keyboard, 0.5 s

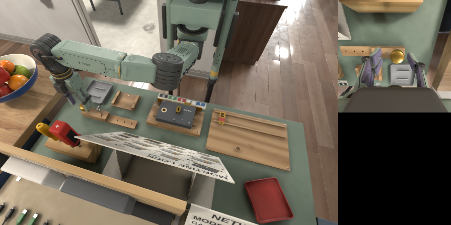R -378 574 421, -3 99 -10, -96 0 28, 65. Base. Camera 687, -2 84 54, 100 2 0

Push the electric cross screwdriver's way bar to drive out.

> d12 f5 s47 k19 j5
